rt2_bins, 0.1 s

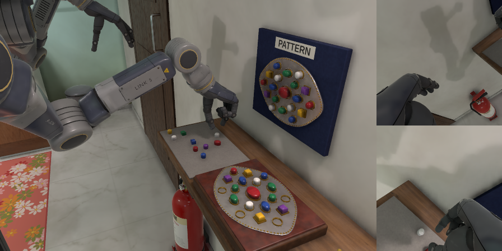R 548 14 57, -2 -1 -100, 99 14 -2, 10, tips 15 29 125, 15 64 125, 6 44 75, -10 40 66, -21 39 60. L 334 341 232, 0 0 -100, -100 0 0, 96, tips 15 12 123, 21 -106 124, 4 -106 125, -13 -107 122, -28 -104 102. Base. Camera 227 -611 424, 31 83 -47, 93 -37 -4

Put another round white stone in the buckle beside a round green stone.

0 130 132 123 128 127 130 229 128 128 128 128 128 128 128 128 128 128 128 128 128 128 128 128 128 128 128 128 128 0 128 128 128 128 128 128 128 128 128 128 128 128 128 128 128 128 128 128
